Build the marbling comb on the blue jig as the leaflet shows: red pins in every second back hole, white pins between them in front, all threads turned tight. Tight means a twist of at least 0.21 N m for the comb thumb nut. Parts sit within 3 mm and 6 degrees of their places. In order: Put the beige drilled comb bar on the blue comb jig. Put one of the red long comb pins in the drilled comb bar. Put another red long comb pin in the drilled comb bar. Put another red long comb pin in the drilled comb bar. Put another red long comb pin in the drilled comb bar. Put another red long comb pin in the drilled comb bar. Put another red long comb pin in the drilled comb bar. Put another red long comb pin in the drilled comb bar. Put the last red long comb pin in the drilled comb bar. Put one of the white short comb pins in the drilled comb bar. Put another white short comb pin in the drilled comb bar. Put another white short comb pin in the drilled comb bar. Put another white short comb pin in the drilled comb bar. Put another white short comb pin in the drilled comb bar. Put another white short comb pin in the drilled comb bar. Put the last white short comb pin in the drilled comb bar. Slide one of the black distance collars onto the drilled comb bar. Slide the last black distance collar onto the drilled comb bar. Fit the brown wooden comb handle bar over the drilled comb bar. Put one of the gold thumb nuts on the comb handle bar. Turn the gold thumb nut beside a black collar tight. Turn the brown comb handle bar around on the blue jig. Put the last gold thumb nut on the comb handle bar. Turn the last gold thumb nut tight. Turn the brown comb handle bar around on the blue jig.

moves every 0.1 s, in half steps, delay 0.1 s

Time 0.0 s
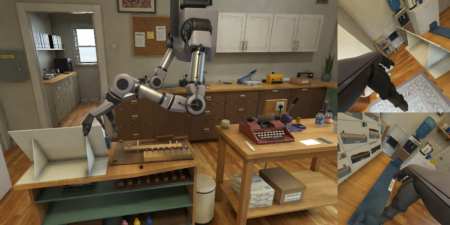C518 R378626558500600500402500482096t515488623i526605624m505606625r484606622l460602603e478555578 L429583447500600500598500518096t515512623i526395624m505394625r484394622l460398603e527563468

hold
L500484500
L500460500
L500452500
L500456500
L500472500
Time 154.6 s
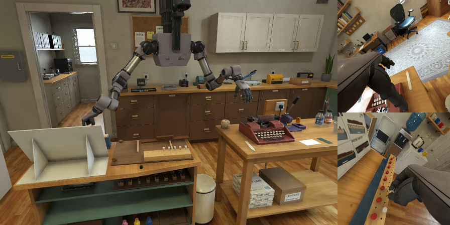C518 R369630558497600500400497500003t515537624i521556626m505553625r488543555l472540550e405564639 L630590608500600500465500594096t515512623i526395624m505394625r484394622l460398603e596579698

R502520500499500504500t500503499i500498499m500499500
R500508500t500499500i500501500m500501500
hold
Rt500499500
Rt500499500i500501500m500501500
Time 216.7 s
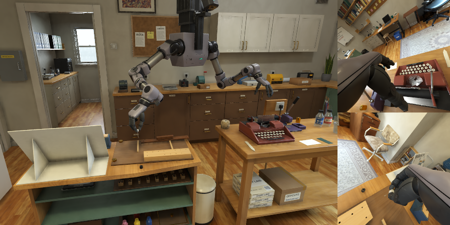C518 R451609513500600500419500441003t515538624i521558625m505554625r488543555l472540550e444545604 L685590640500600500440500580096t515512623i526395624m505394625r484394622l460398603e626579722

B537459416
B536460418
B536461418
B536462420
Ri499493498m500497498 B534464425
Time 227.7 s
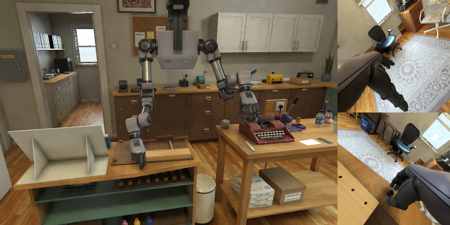C518 R461653495500600500535500406026t515526624i522567625m505567625r489540566l473538559e463580593 L601590507500600500502500600096t515512623i526395624m505394625r484394622l460398603e602579604

R500514500t500504500i500495500m500495500
R500504500t500504500i500495500m500495500
R500502500t500504500i500495500m500495500
Rt500504500i499495500m500495500
Rt500505500i499494500m500494500
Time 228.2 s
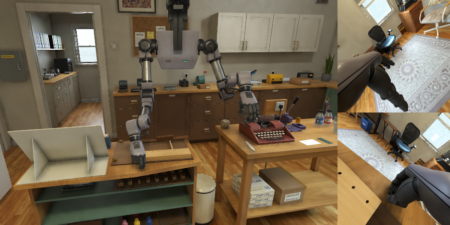C518 R461655495500600500535500406013t515531625i522559625m505559626r489540566l473538559e463580591 L600590507500600500502500600096t515512623i526395624m505394625r484394622l460398603e602579604

Rt500501500i499494500m500500499
Rt500505499i500498499m500498499
R500504502t501511497i500497498m500496498r500500498l500500499
Rt501516495i500495497m500493497r500500497l500500497
hold
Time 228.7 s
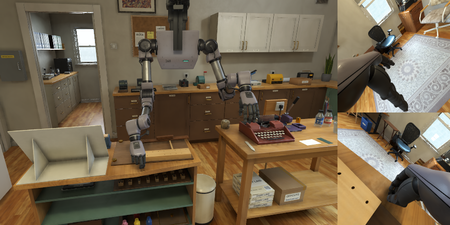C518 R461655495500600500535500406011t515531625i521557625m505558626r489540565l473538558e463580591 L600590507500600500502500600096t515512623i526395624m505394625r484394622l460398603e602579604

R500498502t501515495i499493498m500493497r500500497
R498474502r500500497l500500498
R493448507500496500500t501512496i500494498l500500498
R472440525500486500500t501510497i500495498m500494497r500500497l500500498
R449444545500476500500t501511497i500494498m500493497l500501498
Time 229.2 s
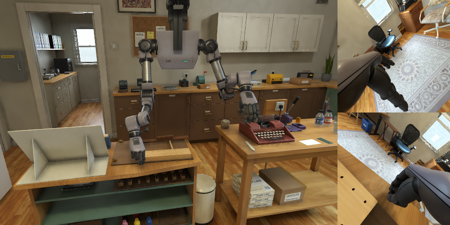C518 R460648496500600500537500407010t515533624i521557625m505558626r489540561l473538555e463581594 L601590507500600500502500600096t515512623i526395624m505394625r484394622l460398603e602579604

R433456560500470500500t501513496r500501497l500501498
R428466565502464500500t501515496i499493498m500492497l500501498
R424470568502462500500r500501498l500501498
R422470568502462498500t501514496r500501498
R423472570502464498500r500501499l500501499
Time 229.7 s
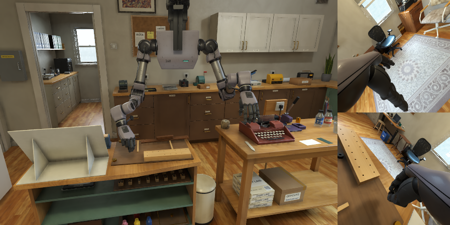C518 R442637512499600500563500422009t515533625i521556626m505558626r488541557l472540551e443583607 L601590507500600500502500600096t515512623i526395624m505394625r484394622l460398603e602578604

R422472568502464498500
R421470570502462500500
R420470568502462500500
R423470570502462498500
R421470570502462498500
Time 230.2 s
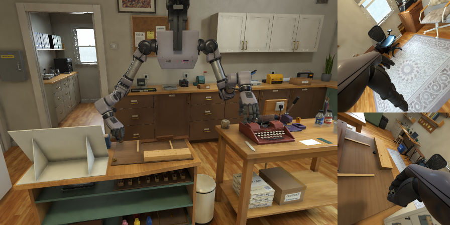C518 R422630530499600500585501447009t515533625i521556626m505558626r488542556l472540551e414573619 L601590507500600500502500600096t515512623i526395624m505394625r484394622l460398603e602578604

R419470571502462498500
R422472568502464498500
R422470568500464500500
R420470568500462500500
R424480566502464498500
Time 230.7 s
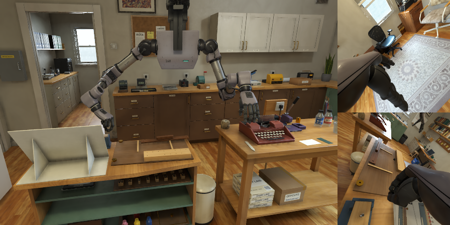C518 R401621549499600499598501480009t515533625i521556626m505558626r488542556l472540551e390551626 L601590507500600500502500600096t515512623i526395624m505394625r484394622l460398603e602578604

R431492560502468498500
R454516540502480500500
R475536520502490502500t501512497i500494498m500493497r500501499
R495536507500496500500t502514496m500492496
R500520502500498500500
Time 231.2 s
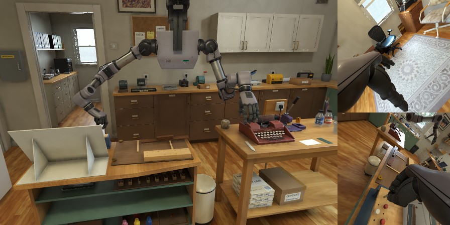C518 R389624560500600500600500500010t515532625i521556626m505558626r488543556l472540551e385543627 L601590507500600500502500600096t515512623i526395624m505394625r484394622l460398603e602579604

R498510500t501510497i500495498m500494497
hold
R500504500
R500504500t501511497
hold
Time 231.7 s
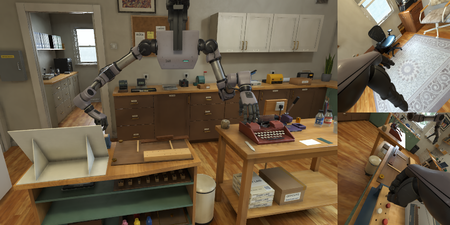C518 R389627560500600500600500501010t515532625i521556625m505557626r488543555l472540551e387546626 L600590507500600500502500600096t515512623i526395624m505394625r484394622l460398603e602579604

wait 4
R502500500
R506502499
hold
R502502500
R498502500
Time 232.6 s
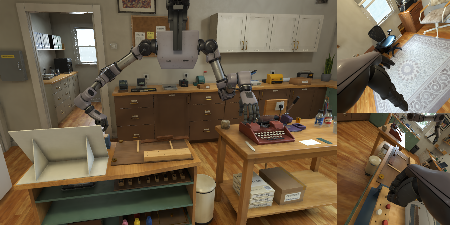C518 R390627560500600500600500500010t515532625i521556625m505557626r488543555l472540551e388547626 L601590507500600500502500600096t515512623i526395624m505394625r484394622l460398603e602579604

R500504500
R500506500
R500506500
R500504500
hold
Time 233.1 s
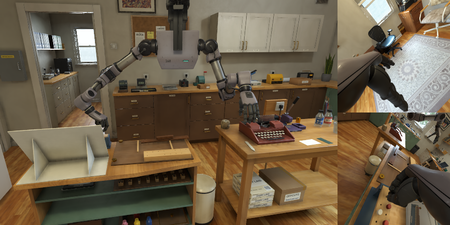C518 R390628560500600500600500500010t515532625i521556625m505557626r488543555l472540551e388548626 L601590507500600500502500600096t515512623i526395624m505394625r484394622l460398603e602579604

hold
R500514500498500500500
R500530500
R502532502496500501500
R500524502t500509498i500497499m500496499
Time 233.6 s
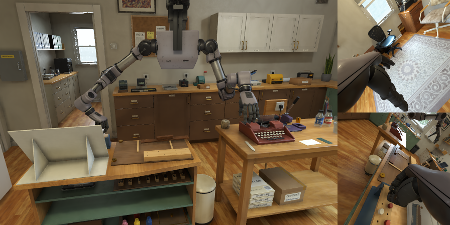C518 R390632560500600499600500500010t515532625i521556625m505557626r488543555l472540551e390551626 L600590507500600500502500600096t515512623i526395624m505394625r484394622l460398603e602579604

R498514500498500500500t500503500i500499500m500499500
R500508500t500499500i500501500m500501500
R500502500
Rt500499499m500501499
Ri500501500
